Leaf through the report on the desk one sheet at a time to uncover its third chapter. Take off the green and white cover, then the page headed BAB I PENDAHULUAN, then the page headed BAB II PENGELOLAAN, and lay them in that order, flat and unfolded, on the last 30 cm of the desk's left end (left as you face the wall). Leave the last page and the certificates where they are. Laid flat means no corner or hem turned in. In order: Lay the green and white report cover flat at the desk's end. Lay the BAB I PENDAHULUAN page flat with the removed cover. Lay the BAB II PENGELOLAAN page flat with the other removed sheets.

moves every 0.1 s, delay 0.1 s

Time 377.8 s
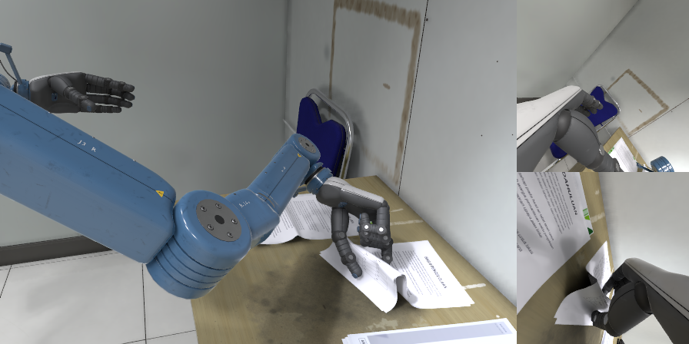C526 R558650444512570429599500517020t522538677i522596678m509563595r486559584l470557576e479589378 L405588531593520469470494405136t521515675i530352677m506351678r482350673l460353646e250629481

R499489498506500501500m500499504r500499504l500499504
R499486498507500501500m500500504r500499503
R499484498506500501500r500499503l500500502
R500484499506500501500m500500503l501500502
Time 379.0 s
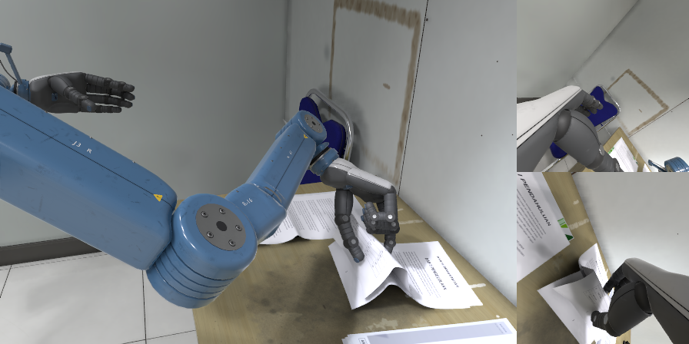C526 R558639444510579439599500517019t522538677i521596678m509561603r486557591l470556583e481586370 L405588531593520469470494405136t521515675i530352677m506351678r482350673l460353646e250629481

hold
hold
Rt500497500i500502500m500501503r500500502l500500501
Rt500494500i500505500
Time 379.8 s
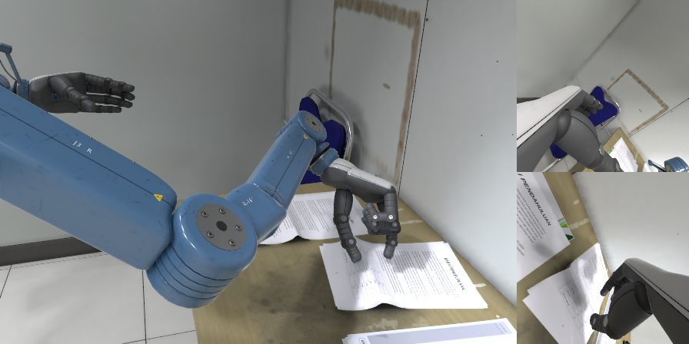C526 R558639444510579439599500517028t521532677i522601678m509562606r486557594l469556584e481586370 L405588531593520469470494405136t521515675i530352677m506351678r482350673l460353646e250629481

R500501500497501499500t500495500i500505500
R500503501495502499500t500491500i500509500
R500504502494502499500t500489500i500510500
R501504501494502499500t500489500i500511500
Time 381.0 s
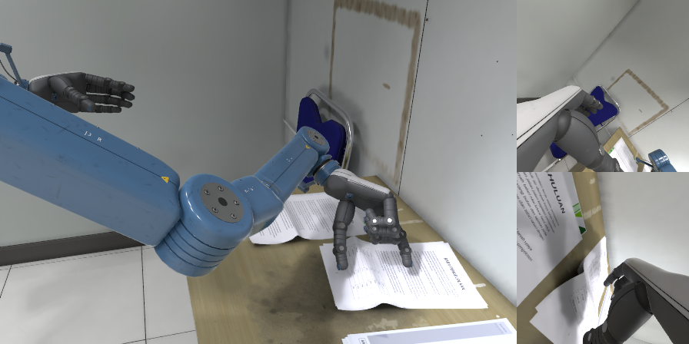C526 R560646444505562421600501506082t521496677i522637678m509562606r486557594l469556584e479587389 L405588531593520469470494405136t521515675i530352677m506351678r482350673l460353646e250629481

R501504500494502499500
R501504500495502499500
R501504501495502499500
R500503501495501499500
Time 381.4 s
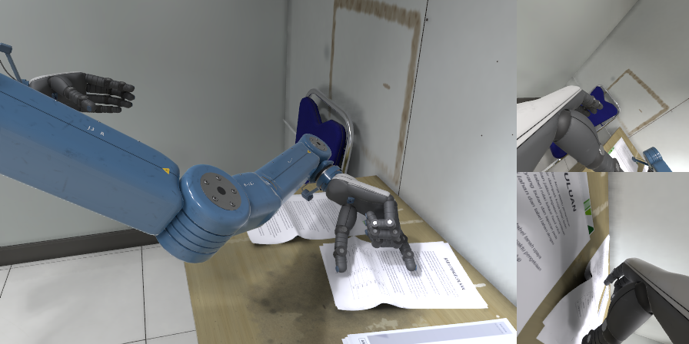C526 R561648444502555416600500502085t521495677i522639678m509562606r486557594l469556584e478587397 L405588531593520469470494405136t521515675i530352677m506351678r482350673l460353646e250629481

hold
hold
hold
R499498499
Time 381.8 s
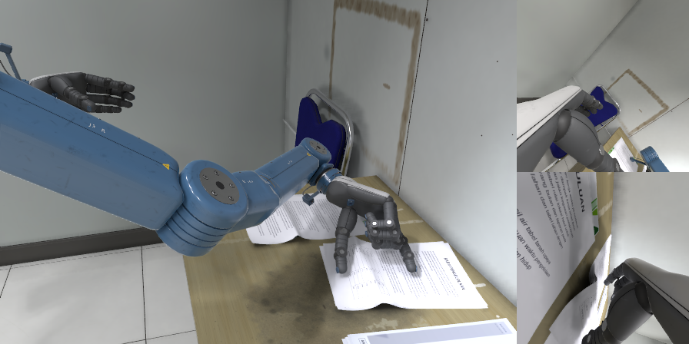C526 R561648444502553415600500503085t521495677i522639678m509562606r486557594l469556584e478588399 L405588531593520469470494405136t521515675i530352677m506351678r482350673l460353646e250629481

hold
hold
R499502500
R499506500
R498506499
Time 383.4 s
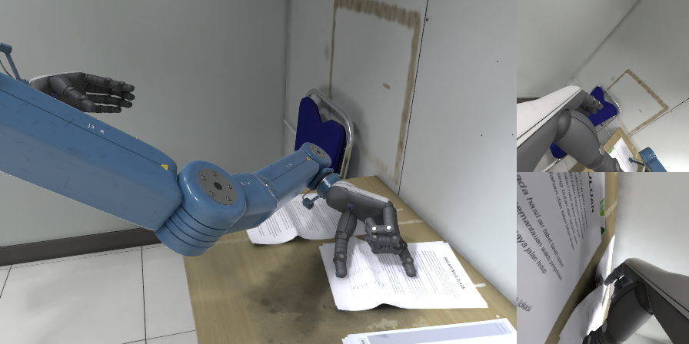C526 R561651444502553415600500503085t520494676i521638678m509562606r486557594l469556584e477588400 L405588531593520469470494405136t521515675i530352677m506351678r482350673l460353646e250629481

Rt502505501i500497500
R498499499t502508501i500494500
R498499499501500500500t502512501i500491500
R497499498501499500500t502512500i500490500
R496499497501497500500t502511500i501489500
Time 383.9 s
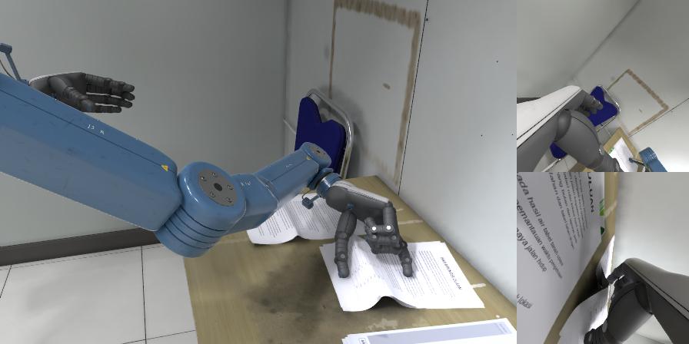C526 R561651444503554416600500503071t520504677i521630678m509562606r486557594l469556584e477589399 L405588531593520469470494405136t521515675i530352677m506351678r482350673l460353646e250629481

R495499496501496500500t502510500i501489500
R495499496501496499500t502510500i501489500e502500487
R495499496501496500500t501510500i500488500
R495499496501496500500t502510500i500488500
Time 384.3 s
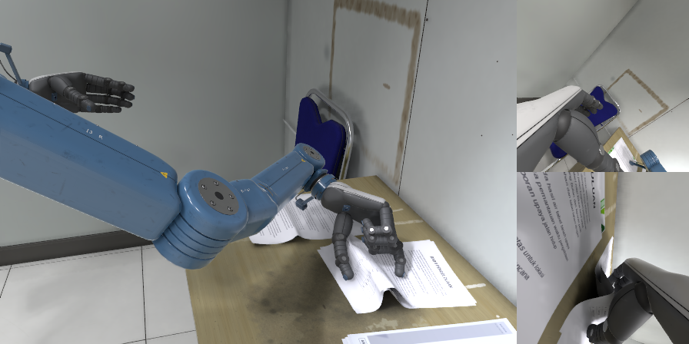C526 R560651443508555417599500510053t520515677i521616678m509562606r486557594l469556584e478589392 L405588531593520469470494405136t521515675i530352677m506351678r482350673l460353646e250629481

R495499496501496500500t501510500i500488500
R495499496500496500500t501510500i500489500
R495499495500496500500t501510500i500488500
R495499496501496500500t501510500i500494500
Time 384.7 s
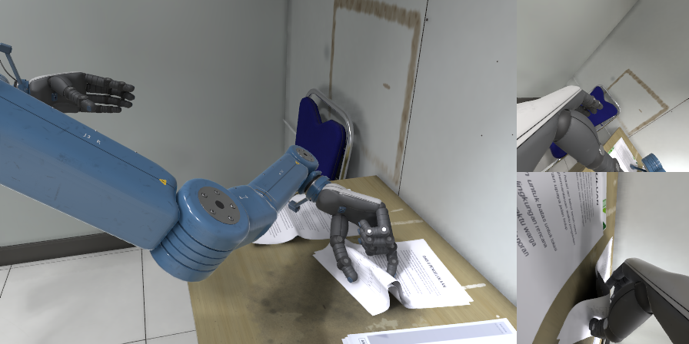C526 R558651442514555418599500516035t520527677i521603678m509562606r486557594l469556584e479589385 L405588531593520469470494405136t521515675i530352677m506351678r482350673l460353646e250629481

R495499497501496500500t501509500i500494500
R495499496501496500500t502501500i501495499m500500499r499500499
R495499496501496501500t502504499i501490498m500500496r499500496l501500497
R496499497500497501500t502505499i501489498m500499495l501501496
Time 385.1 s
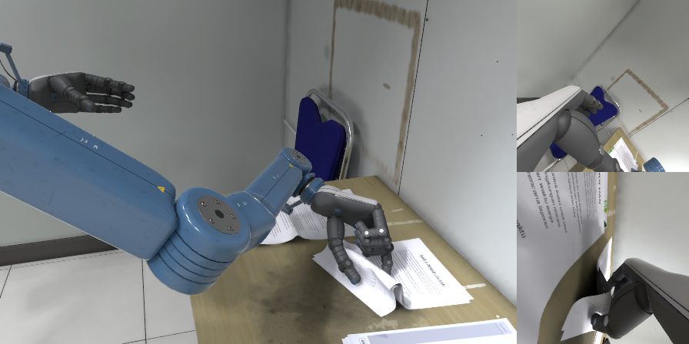C526 R557651441519557420598499522026t520533676i521599678m509562605r486557593l469556584e479589381 L405588531593520469470494405136t521515675i530352677m506351678r482350673l460353646e250629481

R497499497500498500500m500500495r500500496
R498499498501499500500m500500495r500500496l501501496
Rt501503500i500496500m500500496r500501496
R499498499t501503500m500500496r500501496l501501497
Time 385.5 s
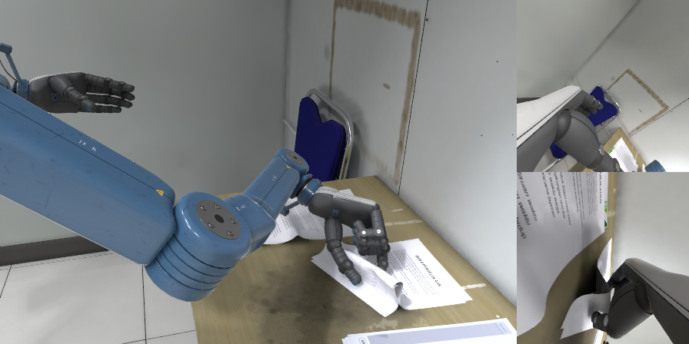C526 R557651440521557421597500525018t521537676i522590677m509562598r486557588l470557579e479589377 L405588531593520469470494405136t521515675i530352677m506351678r482350673l460353646e250629481

R499498499501500500500m500500496r500501496l500501497
R499498499502500500500t501501500i500499500m500501496r500501496l500501497
R499498499502500501500m500501498r500502498l500500499
R499497499502500501500m500501502r500501501l501499501
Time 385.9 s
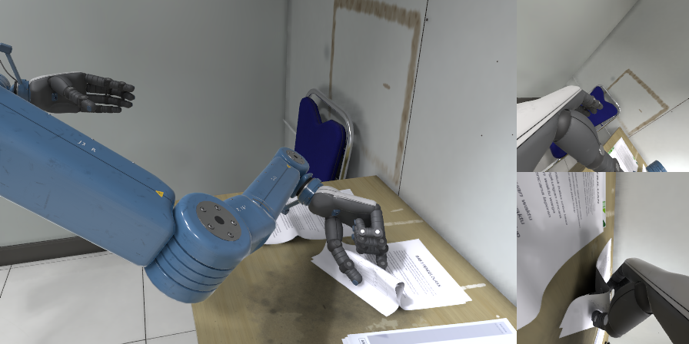C526 R556651440520559422597500525015t521539676i522588677m509562593r486558583l469558575e479589376 L405588531593520469470494405136t521515675i530352677m506351678r482350673l460353646e250629481

R499497499503500500500t500499501i499501501m500500504r500500503l501499503
R499497499504500500500m500500505r500499504l501499504
R499497499505501501500m500500505r500499504
R499496499506501502500t500501500i500498500m500500504r500499503l500499503
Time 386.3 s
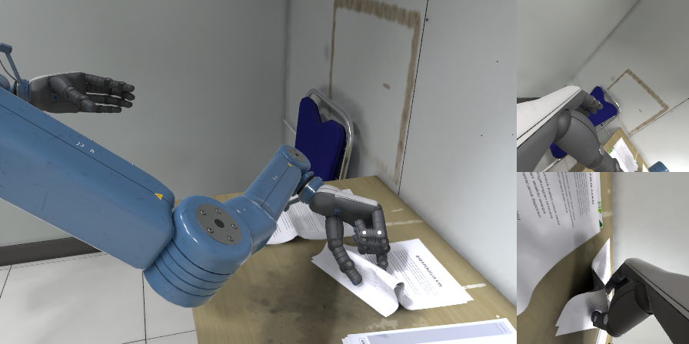C526 R557650440519564425597500525017t521538677i521590678m509562598r486558587l470557579e480589373 L405588531593520469470494405136t521515675i530352677m506351678r482350673l460353646e250629481

R499496499506500502500m500500504r500500503
R499496498507500502500l500499502
R500495498508500501500i500498500r500500502
R499495499506500501500m499500501l501500501
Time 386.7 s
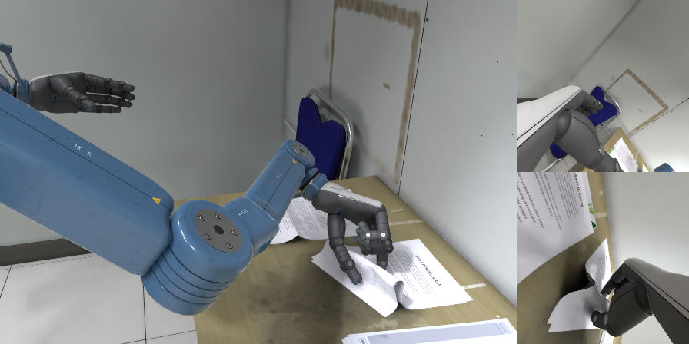C526 R557650440517571431597500525016t521538677i522589678m509562601r486558590l470556581e480588370 L405588531593520469470494405136t521515675i530352677m506351678r482350673l460353646e250629481

Rm499500501
Rt500502500l501500501
Rm500500501r500500501l500500501
Ri500499500m500500501
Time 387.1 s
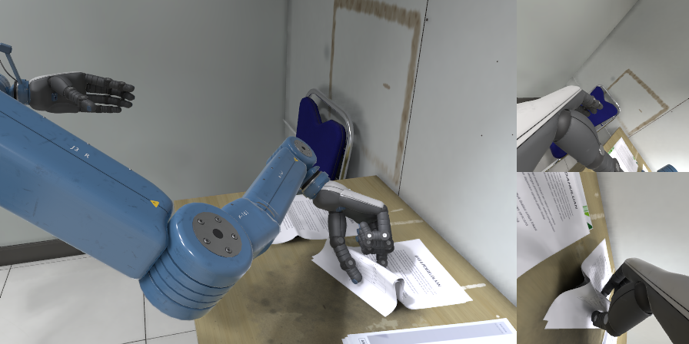C526 R556649440517573434597500525015t521539677i522588678m509562602r486558591l470556582e480587367 L405588531593520469470494405136t521515675i530352677m506351678r482350673l460353646e250629481

R499495499503500500500i500498500
R499491498505500501500
R500487498507500501500t500501500
R499486499507500502500t500502500i500498500
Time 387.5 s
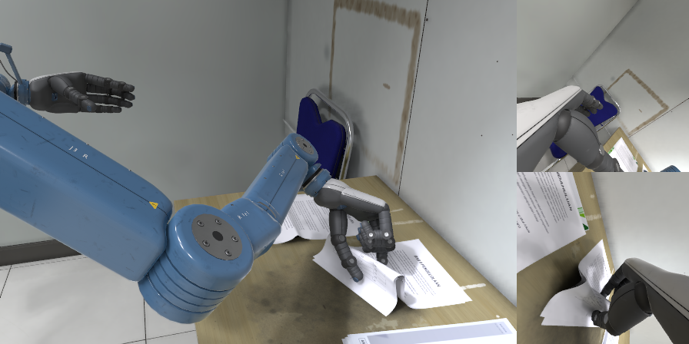C526 R557647440516576438597500525013t521540677i522587678m509562603r486558592l470556583e480587365 L405588531593520469470494405136t521515675i530352677m506351678r482350673l460353646e250629481

R499486499506500502500
R499487499504500501500e504493494
R499490499t500502500i500498499
R499492500501501500500
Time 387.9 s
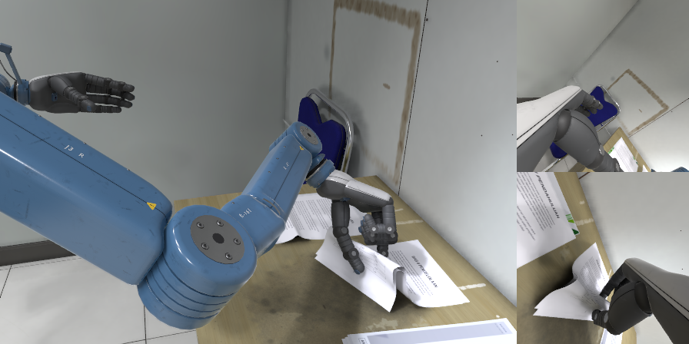C526 R556642440515581444597500525011t521542677i522585678m509562603r486558592l470556583e482583359 L405588531593520469470494405136t521515675i530352677m506351678r482350673l460353646e250629481

R500493500
R499494499
R499496499
hold
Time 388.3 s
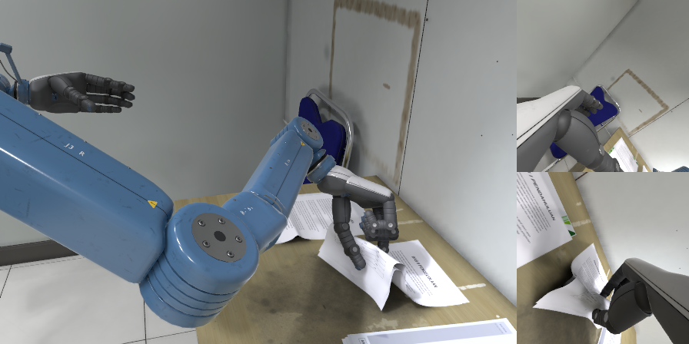C526 R557641440514582444597500524009t521543677i522584678m509562603r486558592l470556583e482583359 L405588531593520469470494405136t521515675i530352677m506351678r482350673l460353646e250629481

hold
hold
R498497500m500500501
Ri499503500r500500501l500500501
R499496500t500499500i499506500m500500502r500499502
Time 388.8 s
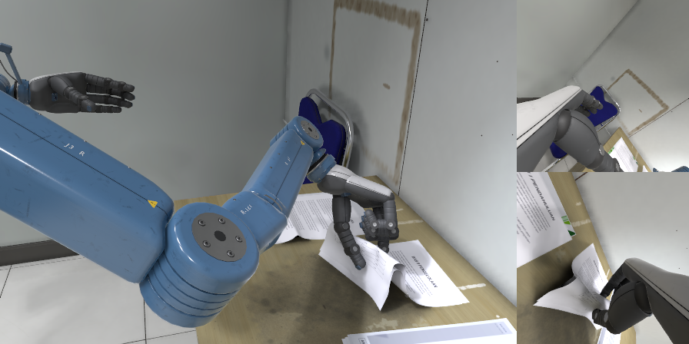C526 R557640440514582444597500524009t521543677i522584678m509562604r486558592l470556583e482583359 L405588531593520469470494405136t521515675i530352677m506351678r482350673l460353646e250629481

R499496499i499506500l500500502
R499496499
R498496500t500503500i500499501
R498497500t500504499i500499500l501500500
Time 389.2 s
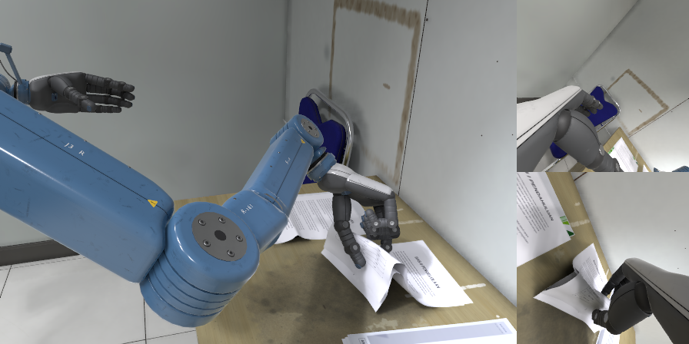C526 R557639440514582444597500524012t521542677i522589678m509562605r486557594l469556585e482583359 L405588531593520469470494405136t521515675i530352677m506351678r482350673l460353646e250629481

R499499500t501508498i501494498m500500497r499501497l501500497
Rt501509498i501492498m500499495r500500496l501501496
R499500500r500500496
Rm500500495r500500496l501501496
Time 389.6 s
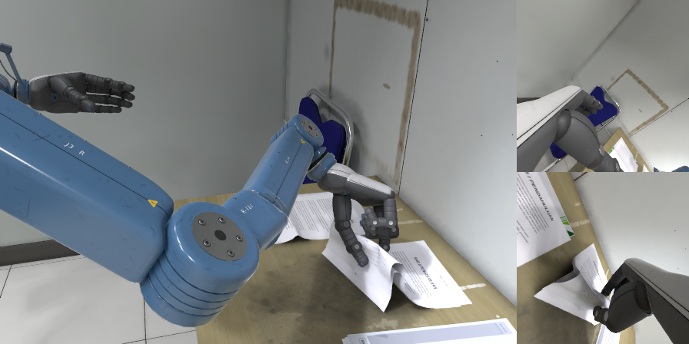C526 R557640440514582444597500524000t522551675i523582677m509561601r486557590l470557581e482583359 L405588531593520469470494405136t521515675i530352677m506351678r482350673l460353646e250629481

Rm500500495r500500496
Rr500500496l501501497
Rt500499501i500502501m500500496r500501496l500501497
Rt499498501m500501497l500501497
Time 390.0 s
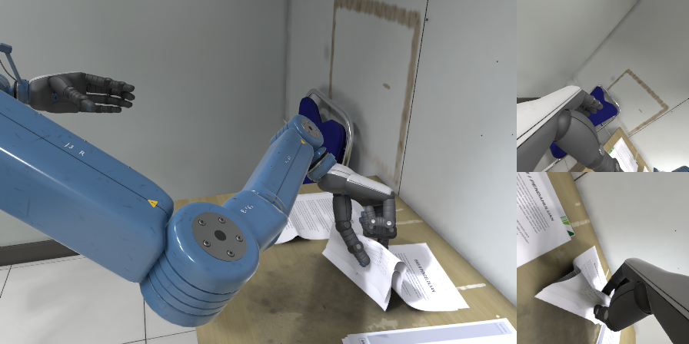C526 R557640440514582444597500524000t522552675i523581677m509562596r486557585l470558577e482583359 L405588531593520469470494405136t521515675i530352677m506351678r482350673l460353646e250629481

Ri499503501m500501499r499502499l500500499
Ri499501500m500500502r499501502l500499502
Rm500499504r499500504l500498503
Rm500499505r500500504l501499504
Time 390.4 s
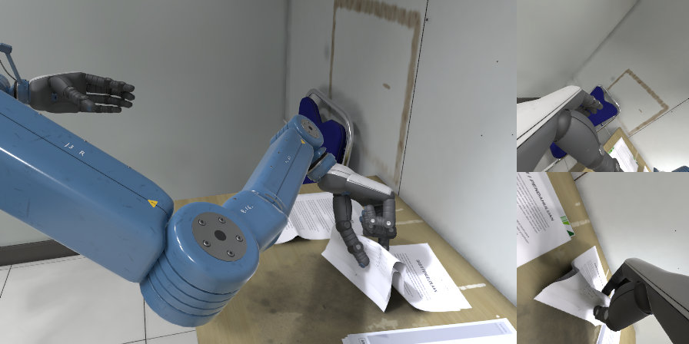C526 R557640440514582444597500524002t521550676i522584678m509562596r486558585l469557577e482583359 L405588531593520469470494405136t521515675i530352677m506351678r482350673l460353646e250629481

Rr500500503l501500502
Rt500499500i500501500m500500503r500500502l501500502
R498497500t500497501i500503501m499500503r500500503l500499502
Rt500495501i499504501m499500503r500500503l500499504
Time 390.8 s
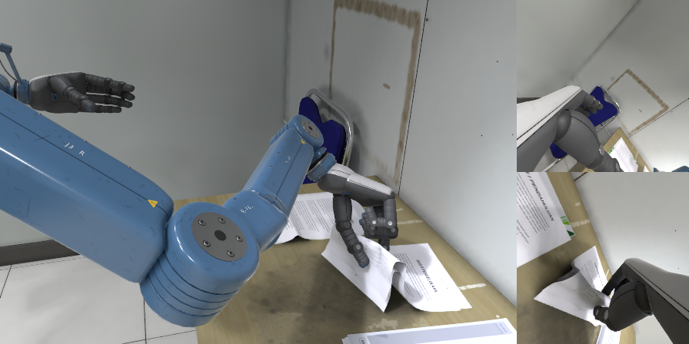C526 R557640440514582444597500524003t521549676i522585678m509561601r486558590l470556581e482583359 L405588531593520469470494405136t521515675i530352677m506351678r482350673l460353646e250629481

R499497500t500495500i499504500m500500503r500500503l500500503
R499496499t500497500m500500503r500500503l501500502
R499495499m500501503r500499502
R499494500
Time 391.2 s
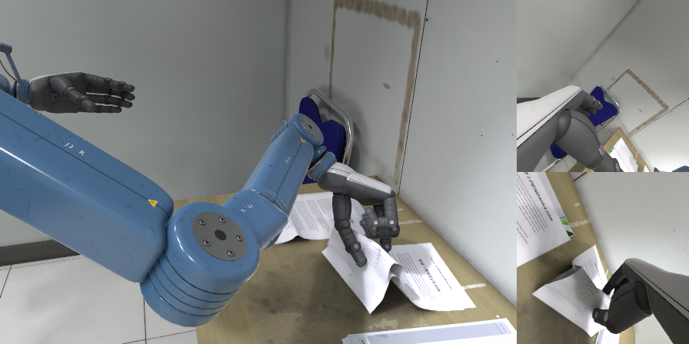C526 R557639440514582444597500524010t521544677i522589678m509562605r486558593l470556584e482582359 L405588531593520469470494405136t521515675i530352677m506351678r482350673l460353646e250629481

R498493500
R498494500
hold
hold
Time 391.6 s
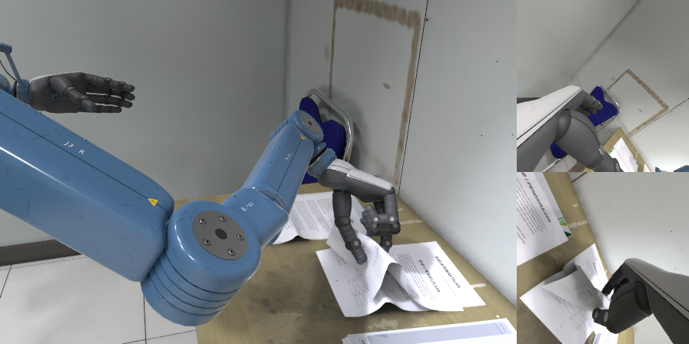C526 R556637440514582444597500524010t521544677i522589678m509562606r486557594l470556584e483582359 L405588531593520469470494405136t521515675i530352677m506351678r482350673l460353646e250629481

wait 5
R499498500t500502500i500499500
R499497500m500500499
Rt501506499i501495499m500500497r500500497l500500498
R499496500t501508498i501493498m500499495r500500496l501500496
R499492500r500500496
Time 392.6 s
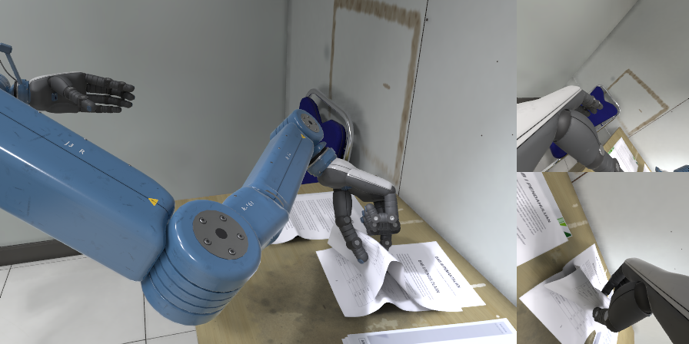C526 R557637440514582444597500524003t522549676i523585677m509562603r486557591l470556582e483582359 L405588531593520469470494405136t521515675i530352677m506351678r482350673l460353646e250629481

R499488500m500500495r500500496l501501496
R498482501m500500495r500500496l501501496
R498476504499500500500r500501496
R498469509m500500496r500501496l500501497
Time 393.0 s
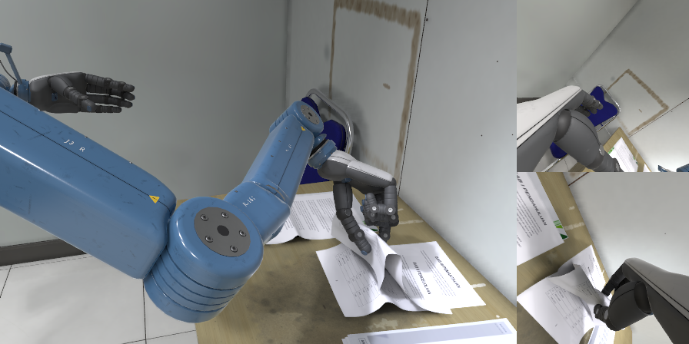C526 R556630441515582444597500525000t522553675i523582676m509562597r486557586l470557578e484580360 L405588531593520469470494405136t521515675i530352677m506351678r482350673l460353646e250629481

R496466515t500501500i500499500m500500496r500501496l500501497
R494465525499500500500m500500496r499501496l500501497
R492467534m500500496r499501497l500501497
R491473543498500500500t499499501i499501501m500501497r499502498e505496548
